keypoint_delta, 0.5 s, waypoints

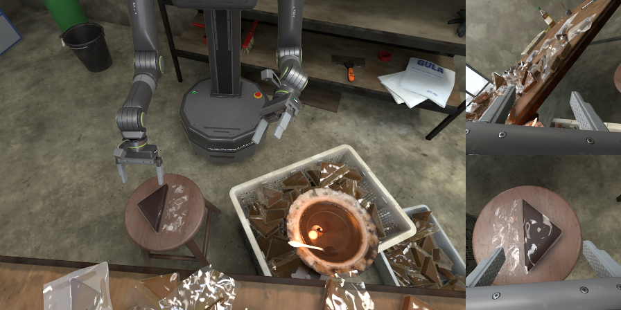R -306 737 366, -3 88 -48, -100 0 7, 110. L 81 544 394, -43 13 -89, -54 76 37, 77. Camera 1324, -1 85 53, 100 1 0

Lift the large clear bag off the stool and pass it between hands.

R500550500 L500551500
